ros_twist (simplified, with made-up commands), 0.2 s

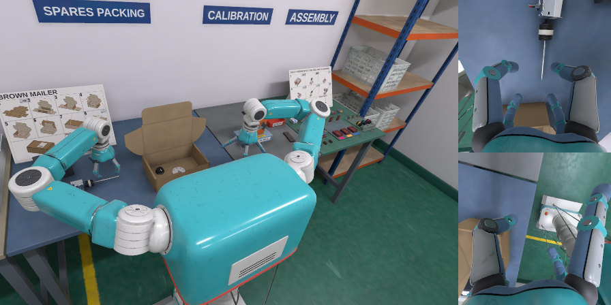R 311 -240 979, 5 -1 -100, -83 56 -5, 71, tips 0 -42 123, 95 0 110, 0 42 123, -97 0 108. L 528 279 881, 7 0 -100, 71 70 5, 69, tips 0 42 123, 41 0 123, 0 -41 123, -41 0 123. Base. Camera -345 338 1663, 62 -47 -63, -51 -85 14

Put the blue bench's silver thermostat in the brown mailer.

right_twist: {linear: {x: 0.000, y: 0.000, z: 0.000}, angular: {x: 0.00, y: 0.00, z: 0.00}}
right_gripper: {position: 0.071}
right_thumb: {thumb_x: 0.000, thumb_y: 0.000, thumb_z: 0.000}
right_index: {index_x: 0.000, index_y: 0.000, index_z: 0.000}
right_middle: {middle_x: 0.000, middle_y: 0.000, middle_z: 0.000}
right_ring: {ring_x: 0.000, ring_y: 0.000, ring_z: 0.000}
left_twist: {linear: {x: 0.047, y: 0.219, z: -0.014}, angular: {x: 0.04, y: 0.12, z: -0.03}}
left_gripper: {position: 0.070}
left_thumb: {thumb_x: 0.000, thumb_y: 0.000, thumb_z: 0.000}
left_index: {index_x: 0.000, index_y: 0.000, index_z: 0.000}
left_middle: {middle_x: 0.000, middle_y: 0.000, middle_z: 0.000}
left_ring: {ring_x: 0.000, ring_y: 0.000, ring_z: 0.000}
cmd_vel: {linear: {x: 0.000, y: 0.000}, angular: {z: 0.00}}
